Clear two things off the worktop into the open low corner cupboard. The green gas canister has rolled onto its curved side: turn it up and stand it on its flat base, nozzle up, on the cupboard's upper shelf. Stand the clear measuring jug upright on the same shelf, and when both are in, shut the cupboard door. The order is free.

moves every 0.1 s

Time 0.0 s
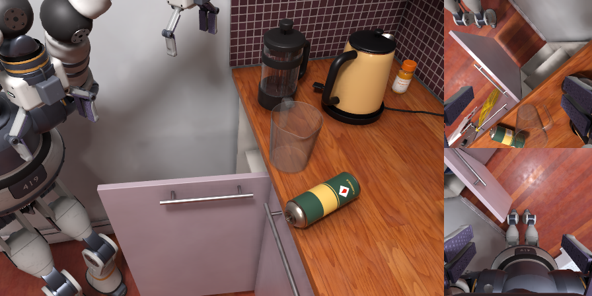C545 R429611368500600500444500417120e384579324 L486600433500600499557500582120e431574408

hold
L506502496500499499500
L517505489499497498500
L529510481498494497500
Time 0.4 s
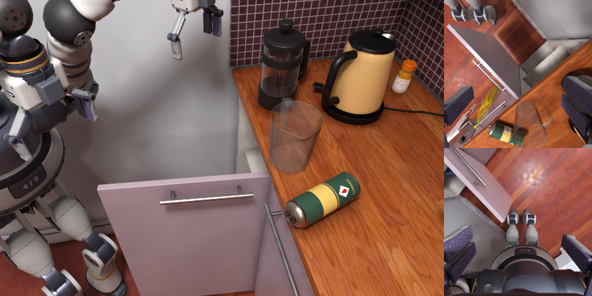C545 R429611368500600500444500417120e384579324 L490601430502600498554500584120e433575407

L539513474497492496500
L543515468496490495500
L545515465496489494500e525516498
L543515462495487494500e525517498
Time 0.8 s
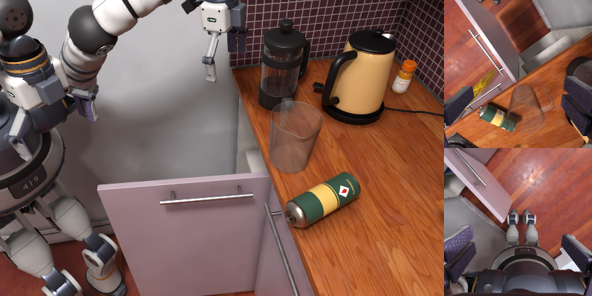C545 R429611368500600500444500417120e384579324 L507607417508600495542501591120e442580407

L541514460493486495472e523517501
L537513457491484495500e521516502
L532512456491483496500
L527512456491482496500
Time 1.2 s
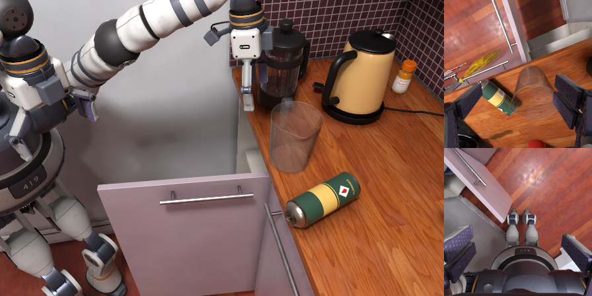C545 R429611368500600500444500417120e384579324 L521612400515598488520509598093e452587408

L524511457490482496500
L521511459490482496500
L520512461491481497500
L519514463491481497500
